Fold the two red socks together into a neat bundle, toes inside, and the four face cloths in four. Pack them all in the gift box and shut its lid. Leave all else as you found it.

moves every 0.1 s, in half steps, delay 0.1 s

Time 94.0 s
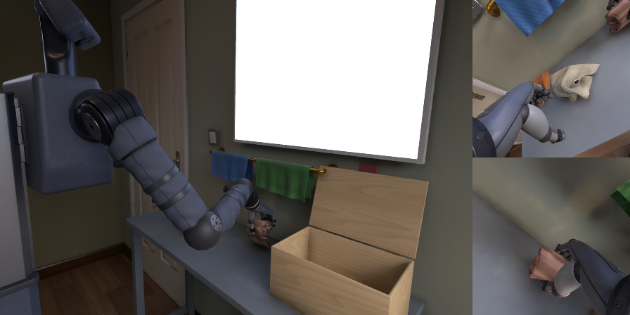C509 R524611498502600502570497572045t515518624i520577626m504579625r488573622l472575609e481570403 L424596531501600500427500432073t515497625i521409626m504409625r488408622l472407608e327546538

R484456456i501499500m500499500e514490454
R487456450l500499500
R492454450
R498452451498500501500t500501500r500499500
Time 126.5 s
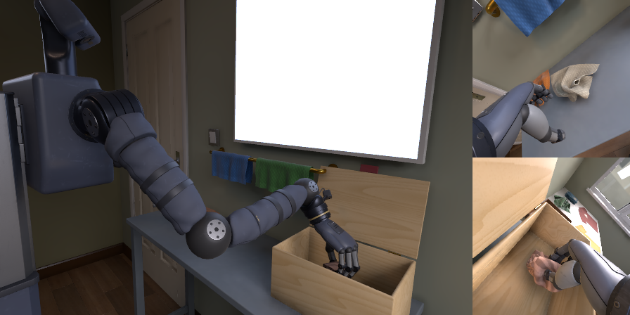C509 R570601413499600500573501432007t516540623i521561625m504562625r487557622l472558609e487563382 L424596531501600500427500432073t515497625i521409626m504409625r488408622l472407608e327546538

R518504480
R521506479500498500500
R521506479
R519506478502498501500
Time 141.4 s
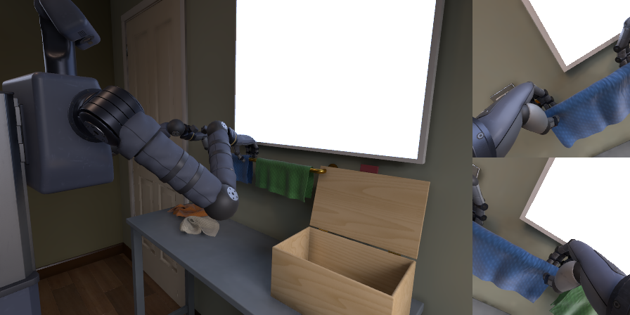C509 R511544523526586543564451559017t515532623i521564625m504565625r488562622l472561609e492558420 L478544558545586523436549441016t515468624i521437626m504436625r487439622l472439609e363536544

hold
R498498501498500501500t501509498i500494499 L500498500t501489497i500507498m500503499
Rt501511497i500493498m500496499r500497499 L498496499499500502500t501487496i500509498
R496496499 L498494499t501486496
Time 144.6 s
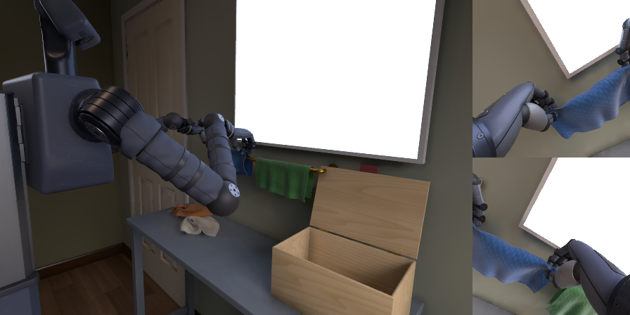C509 R508538521526587542564452559002t515540623i520558626m504557625r488554621l473555609e493556422 L476537556545587522436548441001t516458622i521442625m504441624r487440621l472443609e362534545

Ri500491497r500499500l500499500
hold
R500500500t501510496m500496498l500499500
Rr500499500
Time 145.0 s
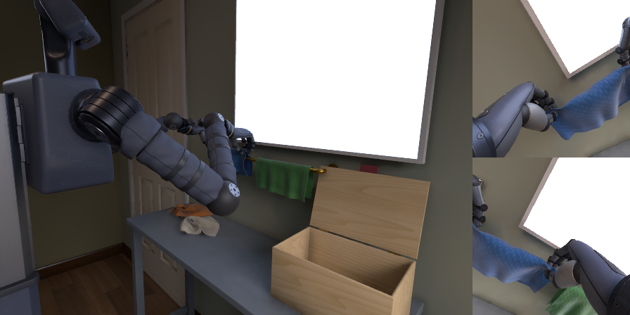C509 R508538521526587542564452560002t516540623i521557626m504557626r488553621l472554609e493556422 L476538556544587522435548441001t516458622i521442625m504441624r487440621l472443609e362534545

hold
hold
Rr500499500
hold
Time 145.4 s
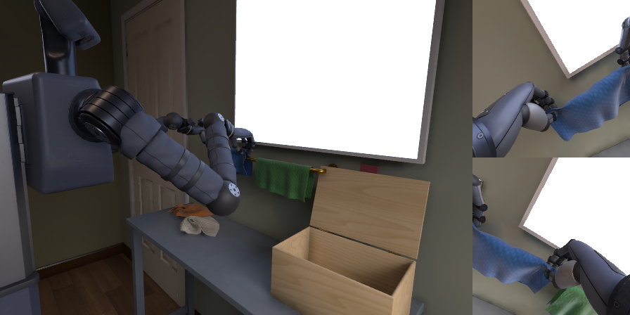C509 R508538521526587542564452560002t516540623i521557626m504556625r488552621l472553609e493556422 L476538556544587522435548441001t516458622i521442625m504441624r487440621l472443609e362534545

hold
Rr500499500
hold
R498494499 L498494499
R499484498r500499500 L499484498e498488506
R497476495 L497476497501500498500e500484506
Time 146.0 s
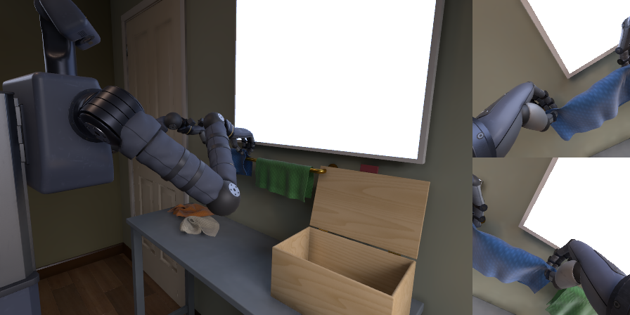C509 R508537521526587542564452560002t516540623i521557626m504556625r488551621l472553609e493556422 L475537556544587522435548441001t516458622i521442625m504441624r487440621l472443609e362533545

R495472494502498499500 L495472496
R495470494r500499499 L493470496501500498500
R494468492501500498500 L492466493
R492464491502500499500e510482509 L490464491501500498500
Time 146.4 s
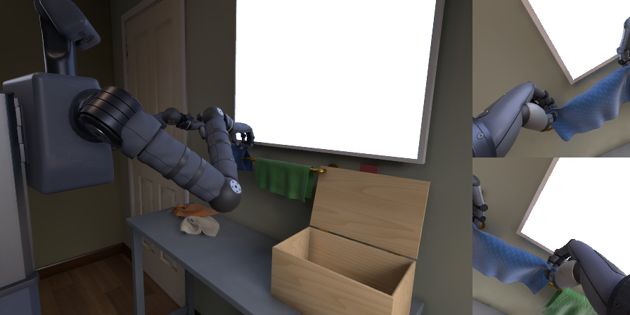C509 R507531520526586543564451560001t516540623i521557626m504556625r488551621l472553609e494554424 L475531555546586523436549441001t516458622i521442625m504441624r487440621l472443609e362530546

R490460491503500497500e512480508 L488462490502500499500
R487460488503500497500 L487458488503500497500
R484458483503500497500 L486458485503500497500
R481466480 L481468480
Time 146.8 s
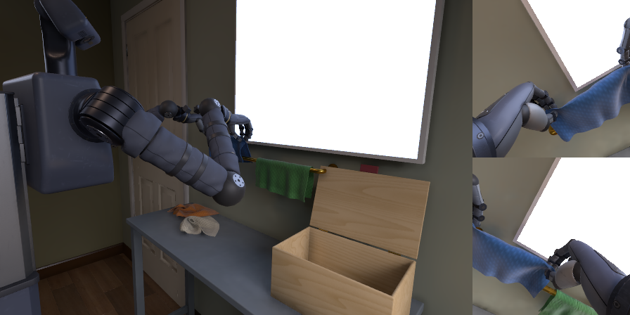C509 R505523518528585545563449558001t516540623i521557626m504556625r488550620l472553609e496550426 L472523553547585524437551442001t516458622i521442625m504441624r487440621l472443609e362527547

R478482477 L476482476
R476498468t501510497 L474496467
R473508457498500501500 L471506456e489502501
R477512451497500503500 L476512453497500503500
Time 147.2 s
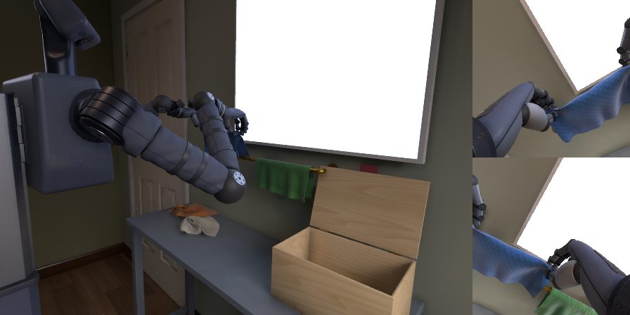C509 R500519512528584546562447558001t516540623i521557626m504556625r488550620l472553609e496549426 L467518548548584525437552442001t516458622i521442625m504441624r487440621l472443609e360526548

R484516456496500505500 L485516458
R496520465 L496522463496500505500
R504526472495500503500 L505526470496500505500
R510532474494500505500 L512532474496500505500
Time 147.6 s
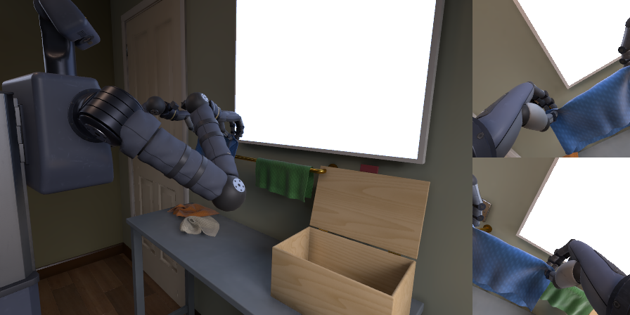C509 R497522503526586544563450559001t516541623i521557626m504557625r488550620l472553609e496553420 L463522538546586523436550441001t516458622i521442625m504441624r487440621l472443609e361528548

R514538473494500505500 L514538475496500505500
R516544473496500505500 L514544473494500505500
R519548472496500505500 L517548472494500505500
R519552472494500505500 L519552470496500505500e519520487
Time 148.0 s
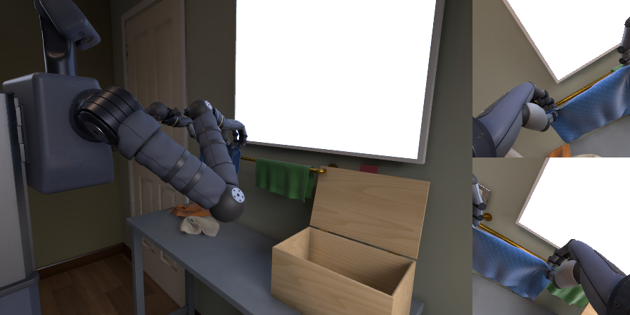C509 R499531497523588541565454561001t516541623i521557626m504557625r488550620l472553609e495557410 L466530532543588520435545439001t516458622i521442625m504441624r487440621l472443609e365532545

R519554472494500505500 L521554473496500505500e519520487
R520556475496500505500e492510435 L521554473495500503500e517524484
R520556475496500505500 L520556475495500503500
R521552477495500503500 L519554477496500505500
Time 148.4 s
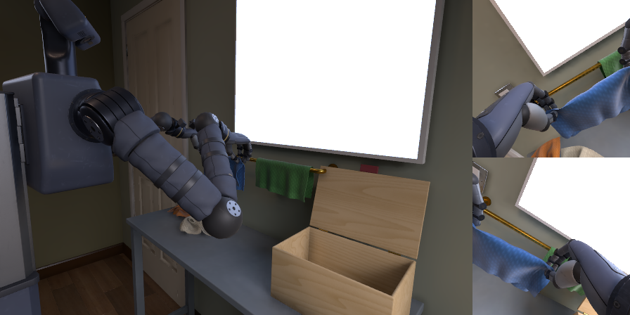C509 R504543491520590538567459562001t516541623i521557626m504557625r488550620l472553609e493560396 L471542526540590517433541438001t516458622i521443625m504441624r487440621l472443609e369537542

R519550478495500503500 L519550478496500505500
R518550480496502505500 L518548480496500505500
R518548482496502505500 L518548480496500505500
R518546482497500503500 L519546485495500503500
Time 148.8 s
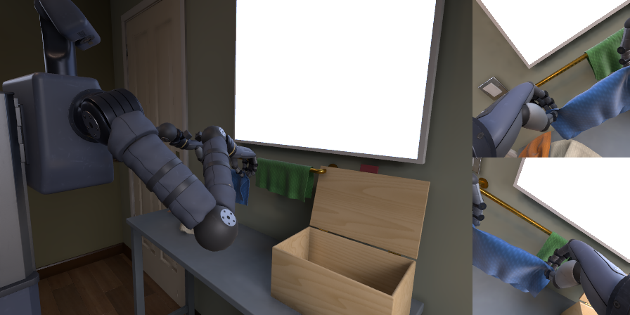C509 R508556485517592535568464563001t516541623i521557626m504557625r488550620l472553609e490561382 L475556520535592514432536437001t516458622i521443625m504441624r487440621l472443609e374544537

R517544484497500503500 L519544485495500503500e512512487
R519542485497500503500 L517544486497500503500
R519542487497500503500 L519540487497500503500
R516542488494500505500 L516542488497500503500
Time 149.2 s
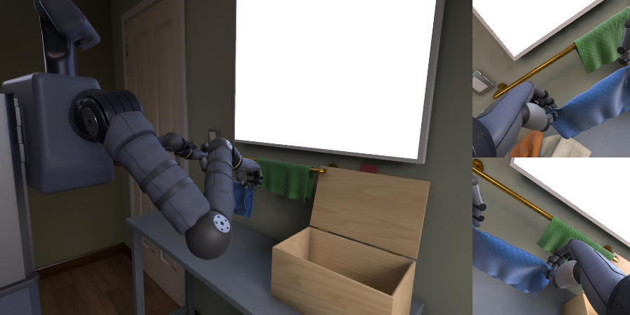C509 R512564482514593533569467564001t516540623i521557626m504556625r488550620l472553609e488561377 L479564517534593512431533436001t516458622i521443625m504441624r487440621l472443609e376546534

R517540491 L515540490497500503500
R517538491497500503500 L515538490497500503500
R515536490497500503500 L515536492497500503500
R515534492497500503500 L515534492497500503500
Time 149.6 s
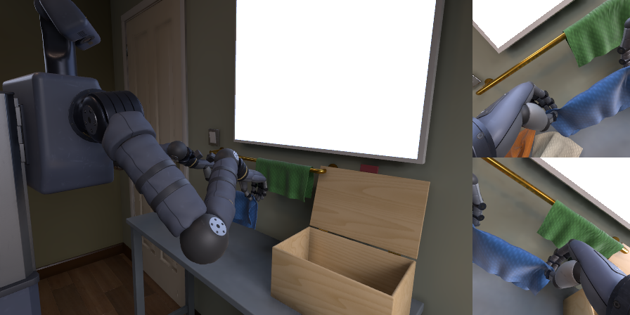C509 R516574479511595530570471565001t516540623i521557626m504556625r488550620l472553609e486561372 L483573515531595509430529435001t516458622i521443625m504441624r487440621l472443609e378549530

R514534494 L514532494497500503500
R512530495498500501500 L514530494e511504491
R512528495497500503500 L512528493498500501500
R512526495 L509524497
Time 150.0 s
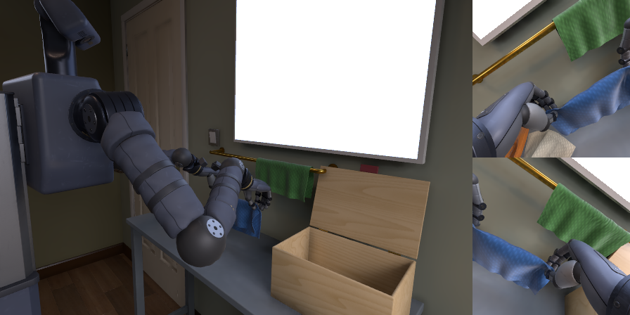C509 R519581478510596528570474566001t516540623i521557626m504556625r488550620l472553609e485561371 L486581513529596507429526434001t516458622i521443625m504441624r487440621l472443609e381551527

R510524495499500502500 L509522497498500501500
R507516496 L507516496
R502506499 L502508499
hold
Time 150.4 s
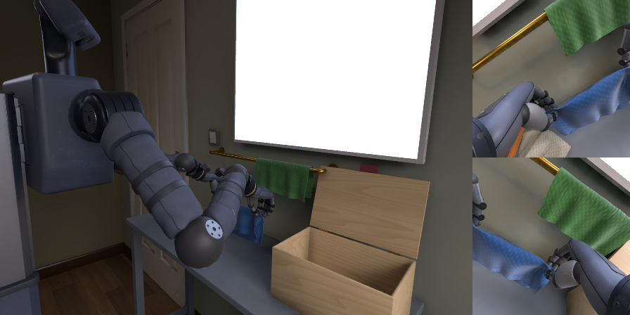C509 R521586477508596527571476566001t516540623i521557626m504556625r488550620l472553609e484561370 L488586512528596506429524434001t516458622i521443625m504441624r487440621l472443609e382553525

hold
hold
hold
hold
R488500484498500501500 L486500483499500504500
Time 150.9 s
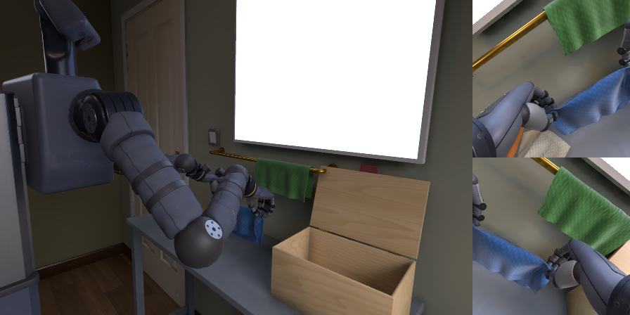C509 R521586477508596527571476566001t516540623i521557626m504556625r488550620l472553609e484561370 L488586512528596506429524434001t516458622i521443625m504441624r487440621l472443609e382553525

R474500469494500505500 L474500467496500505500
R468500461494502505500e496482465 L469500464496500505500
R467502463496502505500 L469502464496500505500
R470504466494500505500t501511496 L470504466496500507500e494506498
